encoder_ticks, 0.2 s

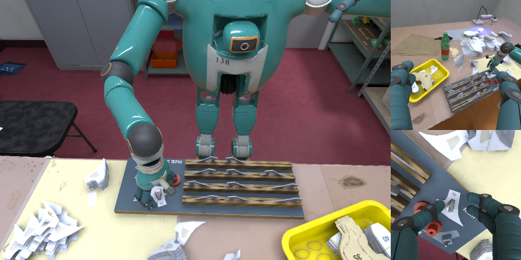R joints 61 35 -35 70 55 -99 75, 562 -222 86, 2 0 -100, 73 -69 1, 34, tips 0 -26 145, 12 25 147, -12 25 147. L joints 49 83 11 136 -92 77 -47, 405 221 496, 76 -41 -50, -44 -90 7, 126, tips 0 75 145, 12 -74 147, -12 -74 147. Torso joints 481. Base. Camera 881 -97 716, -67 -4 -74, -5 100 -1
2745,2450,1649,2848,2674,919,2905,34,0,-26,145,12,25,147,-12,25,147,2610,2996,2172,3592,1006,2921,1517,126,0,75,145,12,-74,147,-12,-74,147,481,0,0,2048

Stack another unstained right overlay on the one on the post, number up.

2726,2457,1660,2937,2654,921,2969,34,0,-25,145,12,24,147,-12,25,147,2609,2995,2173,3592,1006,2921,1516,126,0,75,145,12,-74,147,-12,-74,147,481,0,0,2048
